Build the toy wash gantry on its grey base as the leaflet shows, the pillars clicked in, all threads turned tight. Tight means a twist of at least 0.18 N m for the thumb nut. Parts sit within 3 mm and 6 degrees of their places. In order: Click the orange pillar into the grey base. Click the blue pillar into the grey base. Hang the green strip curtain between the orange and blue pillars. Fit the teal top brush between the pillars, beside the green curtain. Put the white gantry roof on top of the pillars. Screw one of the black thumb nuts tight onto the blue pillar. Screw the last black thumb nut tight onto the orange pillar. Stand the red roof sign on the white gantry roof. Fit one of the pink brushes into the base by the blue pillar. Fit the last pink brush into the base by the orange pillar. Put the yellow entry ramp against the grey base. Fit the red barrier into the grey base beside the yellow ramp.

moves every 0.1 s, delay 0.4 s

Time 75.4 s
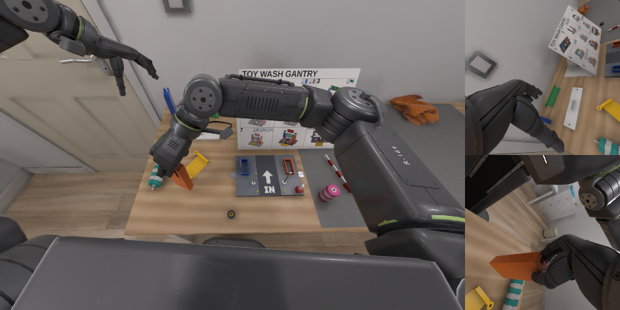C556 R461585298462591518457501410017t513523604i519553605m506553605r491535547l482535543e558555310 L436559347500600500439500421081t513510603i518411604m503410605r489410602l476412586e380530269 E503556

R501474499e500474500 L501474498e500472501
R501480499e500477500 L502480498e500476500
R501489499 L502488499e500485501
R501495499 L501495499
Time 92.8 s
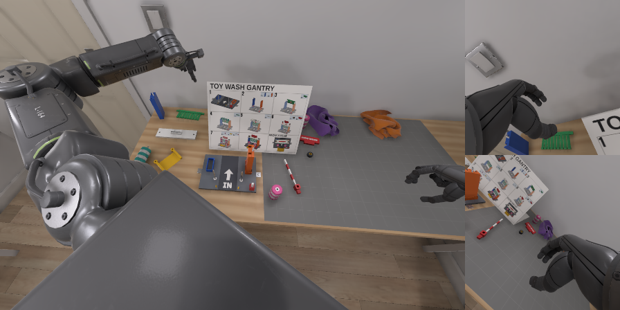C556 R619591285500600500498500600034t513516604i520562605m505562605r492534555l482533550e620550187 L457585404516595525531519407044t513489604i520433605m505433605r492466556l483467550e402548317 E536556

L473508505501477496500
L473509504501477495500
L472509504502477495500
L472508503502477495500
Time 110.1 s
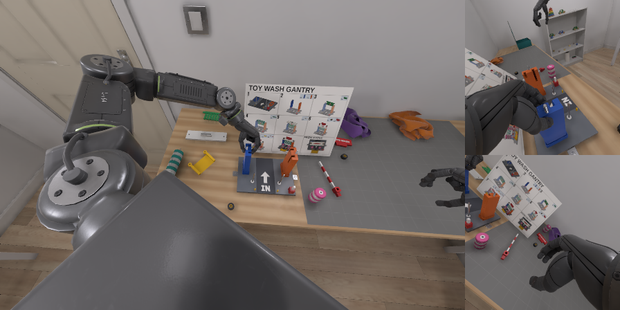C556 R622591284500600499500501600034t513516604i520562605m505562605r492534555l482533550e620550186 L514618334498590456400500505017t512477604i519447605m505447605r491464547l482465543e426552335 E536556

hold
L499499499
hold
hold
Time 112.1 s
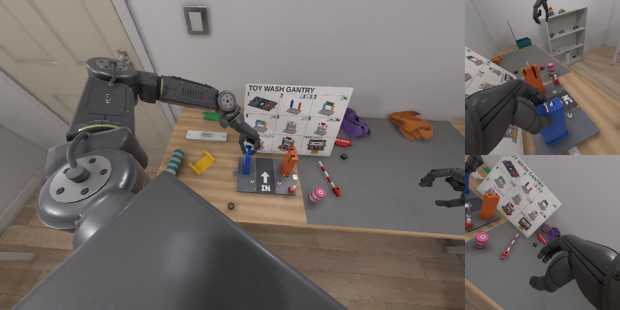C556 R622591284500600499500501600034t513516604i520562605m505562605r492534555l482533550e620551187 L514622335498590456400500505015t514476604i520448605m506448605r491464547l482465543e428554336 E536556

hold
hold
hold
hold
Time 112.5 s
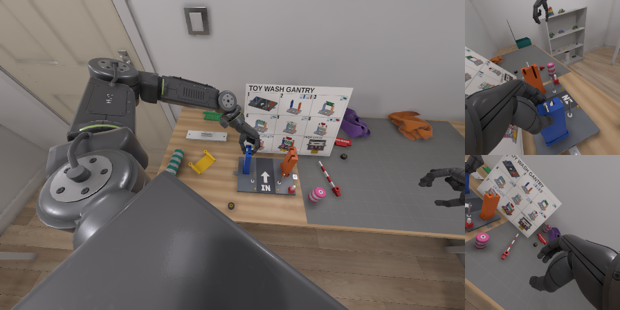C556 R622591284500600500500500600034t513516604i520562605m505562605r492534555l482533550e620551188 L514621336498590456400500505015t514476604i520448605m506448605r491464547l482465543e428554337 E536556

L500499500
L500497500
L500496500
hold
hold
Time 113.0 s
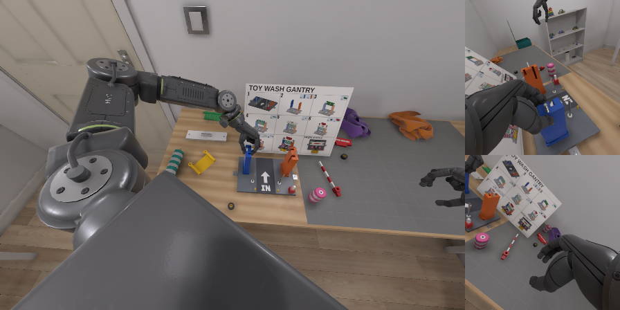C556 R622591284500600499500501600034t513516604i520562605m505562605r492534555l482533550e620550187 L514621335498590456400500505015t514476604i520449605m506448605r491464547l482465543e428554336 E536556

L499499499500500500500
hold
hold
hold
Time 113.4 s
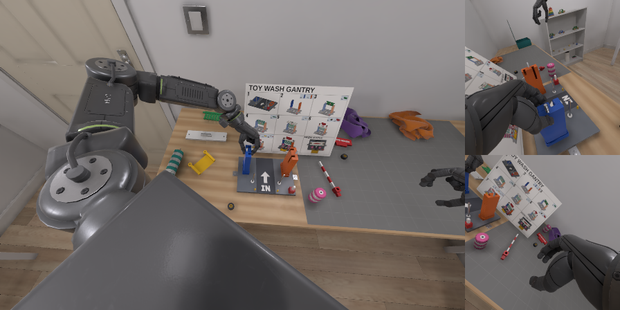C556 R622591284500600499500501600034t513516604i520562605m505562605r492534555l482533550e620550186 L514621334498590456400500505015t514476604i520448605m506448605r491464547l482465543e427554336 E536556

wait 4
Lt507455471i496524488
Lt503476491i498512496m499512495
L500498500t500501500i501500500m500501500
L500497500i501499500m500499500
Lt500501500i500498500m500498500
Lt500501499m500498499
Lt500502499i499497499m500497499
Lt500507500i500492500m500492500r500502502l500500502
L500500500t500511500i500487500m500487500r500502505l501502504
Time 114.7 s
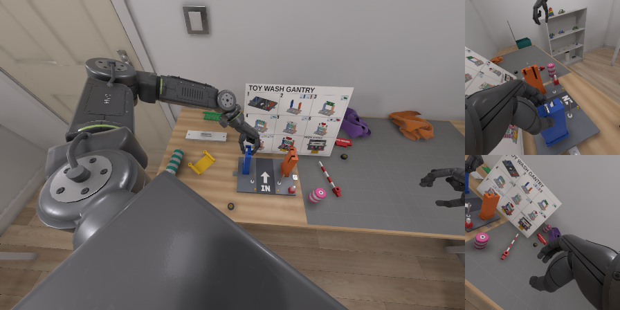C556 R622591284500600499500501600034t513516604i520562605m505562605r492534555l482533550e620550186 L514621335498590456400500505020t514479605i521447606m506447606r491464547l482465543e427554336 E536556

Lt499514500i500483500m499483500r500502505l500501503
Lt499515500i500482500m499482500r500500503l501502504
Lt499515500i500483500m499484500r500500502l500501503
Li500490500m500490500r500500502l500501503
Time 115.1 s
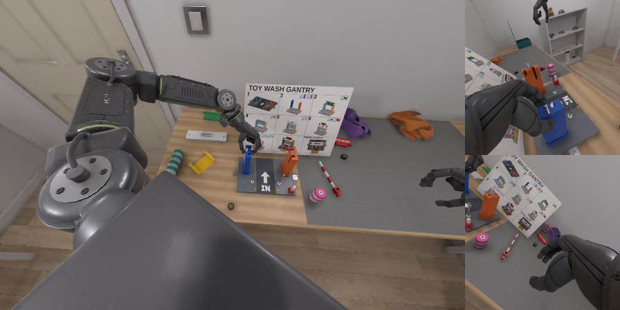C556 R622591284500600499500501600034t513516604i520562605m505562605r492534555l482533550e620550186 L514620335498590456400500505030t513483604i520441605m506441605r491465548l482465544e427554336 E536556

hold
Lr500500502
hold
L499499499
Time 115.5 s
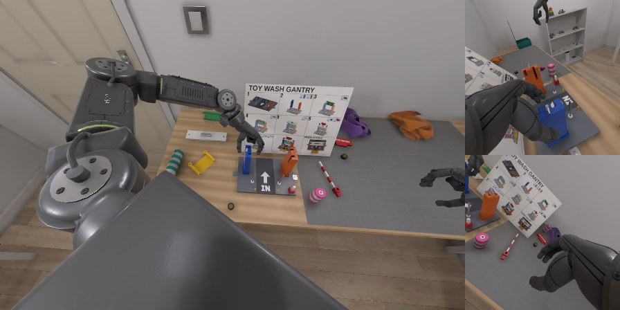C556 R622591284500600499500501600034t513516604i520562605m505562605r492534555l482533550e620550186 L514620335498590456400500505064t512498604i520422606m505422605r491466552l482467548e427554336 E536556

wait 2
L499495501
L500488505
L499476512501498500500
L498465520501496500500
L491465533503491502500
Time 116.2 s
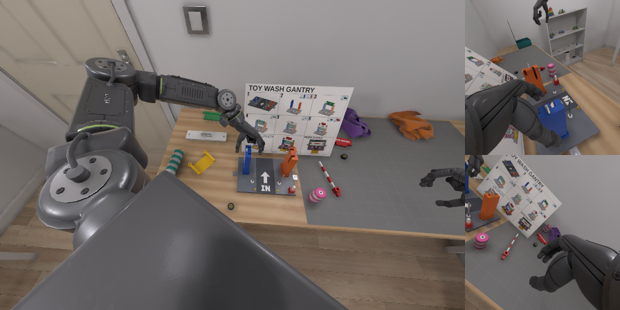C556 R622591284500600499500501600034t513516604i520562605m505562605r492534555l482533550e620550186 L514620335498590456400500505074t512504604i520418605m505418605r492467555l482467550e427553336 E536556

L481476546504485503500
L473490555506480505500e485492493
L468499558506476505500e484495492
L467503556507473506500e486496491
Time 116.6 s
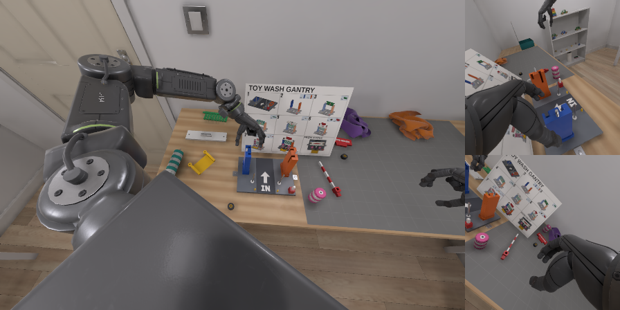C556 R622591284500600499500501600034t513516604i520562605m505562605r492534555l482533550e620550186 L514612340499590456400500502074t512504604i520418605m505418605r492467555l482467550e426552335 E536556

L468504554508471506500e487497492
L470503552509471507500e491495493
L472502551509470507500
L472504551509470507500
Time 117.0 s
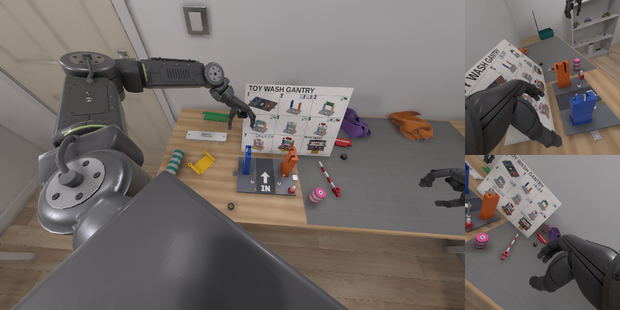C556 R622591284500600499500501600034t513516604i520562605m505562605r492534555l482533550e620550186 L504609361505593463403495474074t512504604i520418605m505418605r492467555l482467550e420549332 E536556

L473507550509469507500
L474513549509470507500
L475519548510470507500
L476526546510471507500
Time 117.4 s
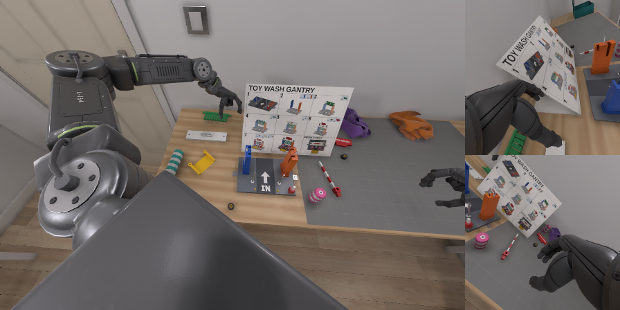C556 R622591284500600499500501600034t513516604i520562605m505562605r492534555l482533550e620550186 L494610379508596474419491442074t512504604i520418605m505418605r492467555l482467550e417547330 E536556

L477532545509471506500e522504512
L477538544509472506500e529505516
Re499500501 L478543545508474506500e534515516
L480547540507478505500e536525515
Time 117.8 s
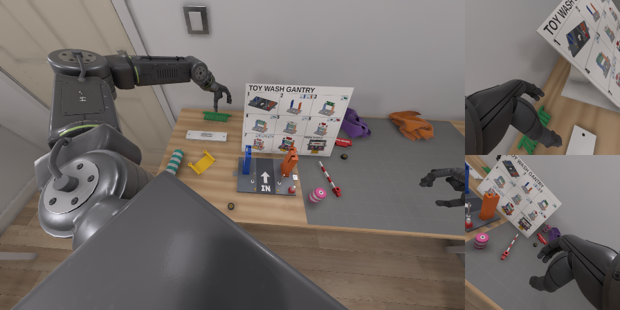C556 R622591284500600499500501600034t513516604i520562605m505562605r492534555l482533550e620550186 L486615394507599485441492419074t512504604i520418605m505418605r492467555l482467550e418547331 E536556

L484549532506483504500
L489545520505489503500
L495537509503494502500
L498524502
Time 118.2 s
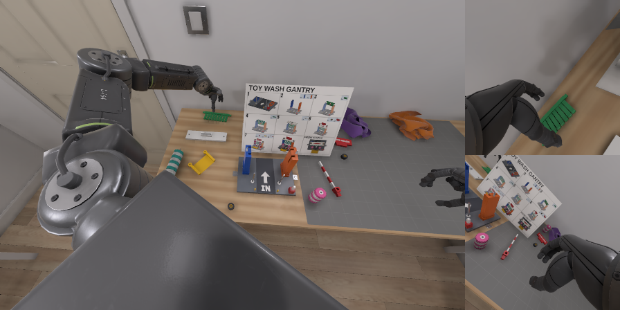C556 R622591284500600499501501600034t513516604i520562605m505562605r492534555l482533550e620550186 L477629412503600496474497404074t512504604i520418605m505418605r492467555l482467550e429551337 E536556

L500513499
hold
hold
hold
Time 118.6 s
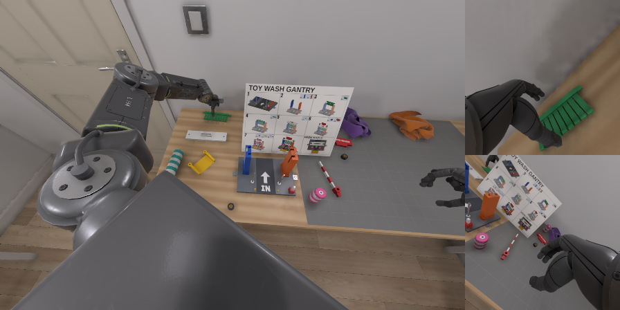C556 R622591284500600499500501600034t513516604i520562605m505562605r492534555l482533550e620550186 L474642417501600500483500401074t512504604i520418605m505418605r492467555l482467550e436558338 E536556

hold
L500499499
hold
L501499498
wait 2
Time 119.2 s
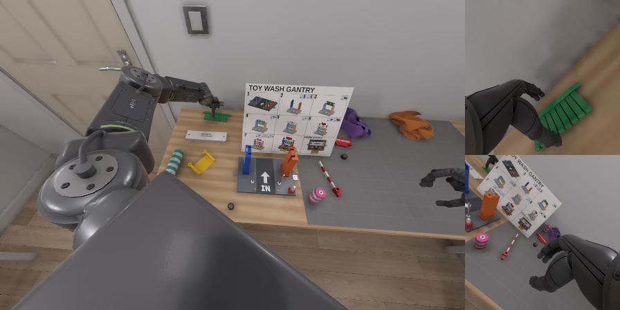C556 R622591284500600499500501600034t513516604i520562605m505562605r492534555l482533550e620550186 L474644417500600500484500401074t512504604i520418605m505418605r492467555l482467550e438560339 E536556

L499499499
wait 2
L499503499
L499507498
L500513498
L499517498
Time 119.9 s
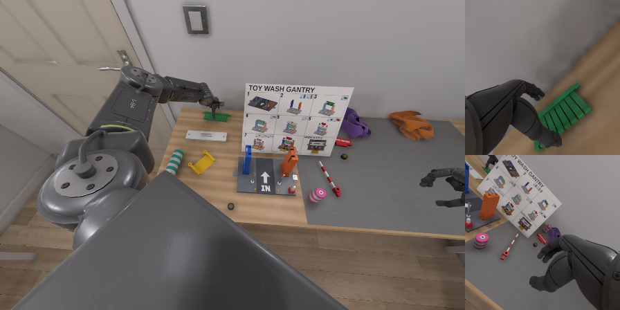C556 R622591284500600499500501600034t513516604i520562605m505562605r492534555l482533550e620550186 L474644417500600500484500401074t512504604i520418605m505418605r492467555l482467550e438560339 E536556

L499517499
L500514498
L500508499
hold
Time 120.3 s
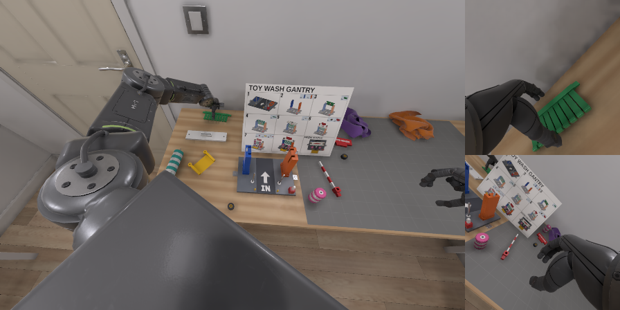C556 R622591284500600499500501600034t513516604i520562605m505562605r492534555l482533550e620550186 L474646417500600500484500401074t512504604i520418605m505418605r492467555l482467550e439562339 E536556

L500500499
hold
hold
Lt500493500i500505500m500505500
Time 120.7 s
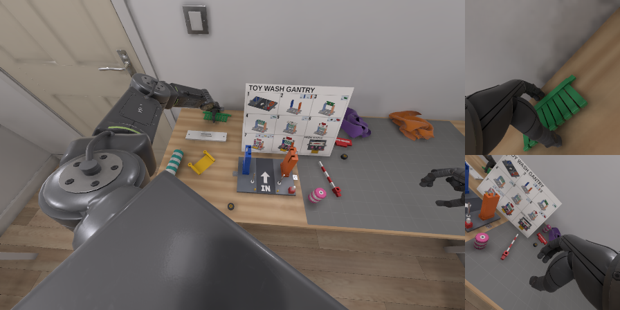C556 R622591284500600499500501600034t513516604i520562605m505562605r492534555l482533550e620550186 L474652417500600500484500401074t512504604i520418605m505418605r492467555l482467550e441565339 E536556

hold
Lm500505500
Lt500494500i500504500m500505500
Lt500494500i500504500m500505500
Lt500494500i500505500m500505500
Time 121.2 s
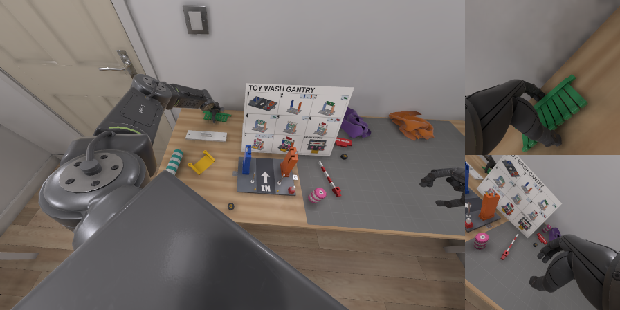C556 R622591284500600499500501600034t513516604i520562605m505562605r492534555l482533550e620550186 L474652417500600500484500401069t512501604i520420606m505419605r492467555l482467550e442566339 E536556

Lt500499500i500499500m500502500
Lt501491500i499503500m500504500
Lt501483499i499507500m500507499r500500498l501499498
Lt501477498i499511500m500511499
L500495498i499511500r500500497
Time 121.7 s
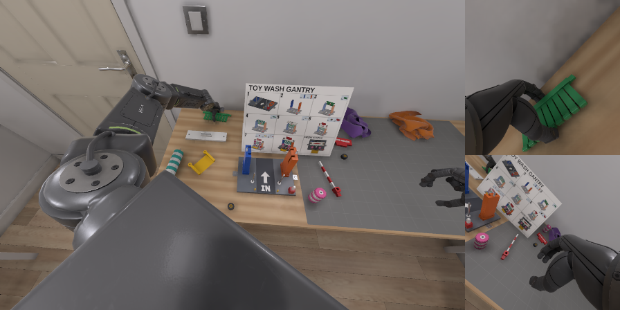C556 R622591284500600499500501600034t513516604i520562605m505562605r492534555l482533550e620550186 L474652417500600500484500401058t512495604i520425605m505425605r492467555l482467550e442566339 E536556

L500488498t501478497i499512500m500512499l500500498
L502480494500503500500r500500498
L505474487500507500500r500500498l500500498e483480500
L512475475500513500500e477478497
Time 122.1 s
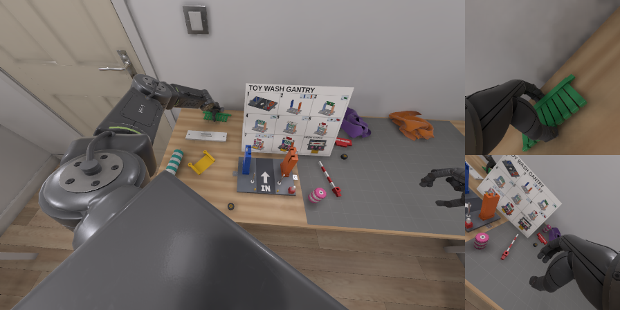C556 R622591284500600499500501600034t513516604i520562605m505562605r492534555l482533550e620550186 L474652417500600500484500401055t513493604i520425605m505425605r492466554l482467548e442566339 E536556

L518480463500519500500r500500498l500499498e474479494
L523485455500524500500
L525486452499527500500i500512500r500499498l500499498
L525485453499527500500
